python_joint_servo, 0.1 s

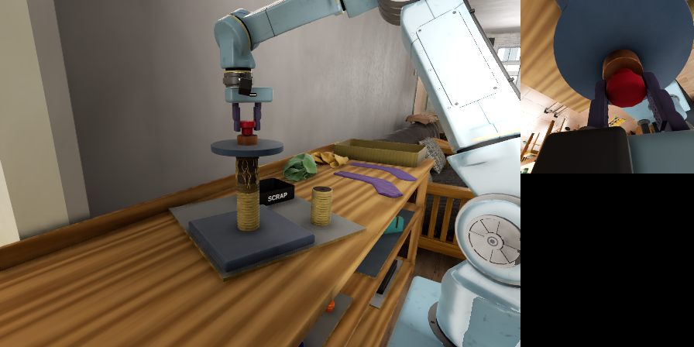R joints 28 26 40 85 -44 89 15, 568 -13 294, 0 0 -100, -47 -88 0, 38. Torso joints 432. Camera 127 489 361, 58 -77 -26, -80 -60 0
arm.servo_j([0.496, 0.456, 0.699, 1.489, -0.759, 1.558, 0.263])
arm.gripper.move(0.038)
torso.move(0.432)

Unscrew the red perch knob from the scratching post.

arm.servo_j([0.572, 0.469, 0.819, 1.516, -0.813, 1.571, -0.145])
arm.gripper.move(0.029)
